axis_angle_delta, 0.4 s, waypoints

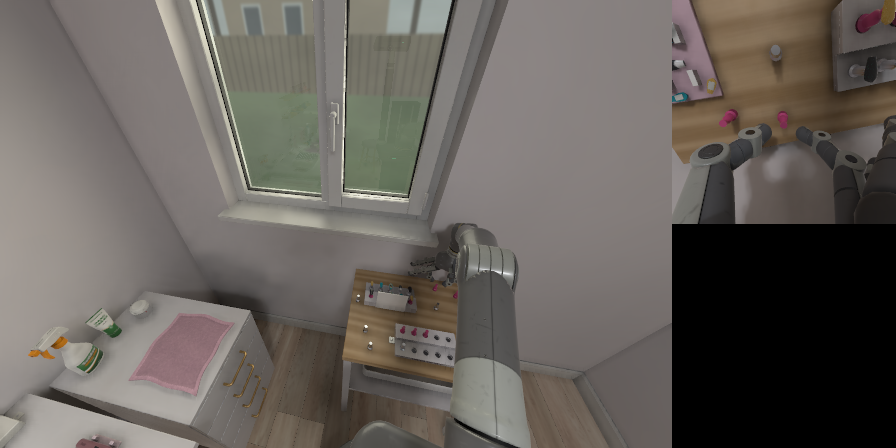R 781 -24 69, 0 6 -100, 8 99 6, 32, tips 0 -29 176, 30 125 157, 0 27 178, -30 125 157. Base. Camera 21 187 891, 74 28 -62, 35 -94 0

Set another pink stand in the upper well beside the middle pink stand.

position: -0.1 0.1 -0.6; rotation: -0.14 -0.98 0.11 0.2; gripper: 2.2; thumb: 0.0 0.5 0.0; index: 0.0 0.0 0.0; middle: 0.0 -0.6 0.0; ring: 0.0 -0.1 0.0
base: 0.0 0.0 0.0
